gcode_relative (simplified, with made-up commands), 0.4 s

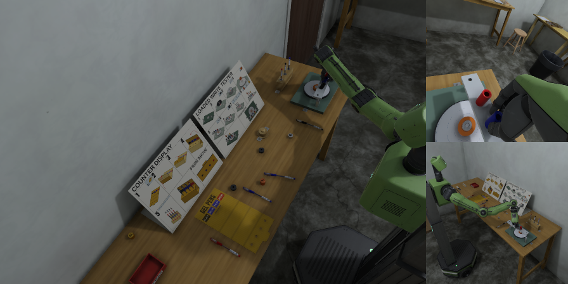R 509 -608 144, 25 1 -97, -67 -72 -18, 12, tips 15 32 124, 23 59 125, 6 60 125, -10 43 56. Base. Camera 176 646 1294, 42 -43 -80, -81 -58 -11

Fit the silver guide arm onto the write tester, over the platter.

G91 G1 X-8.3 Y-14.4 Z-4.3 A0.0 B0.1 C-2.3 S0.1
